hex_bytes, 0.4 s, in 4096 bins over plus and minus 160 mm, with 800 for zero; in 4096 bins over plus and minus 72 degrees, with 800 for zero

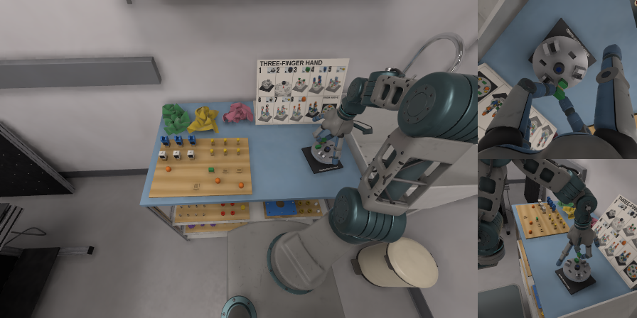R 351 605 502, -4 99 15, -98 -1 -21, 15, tips 0 -17 156, 109 0 150, 0 17 156, -97 0 156. Base. Head -2 57. Camera 731, 0 83 55, 100 0 0

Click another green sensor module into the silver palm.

84657A8F77F87F67EBFF0800800800800800800800800800800800800800800800800800
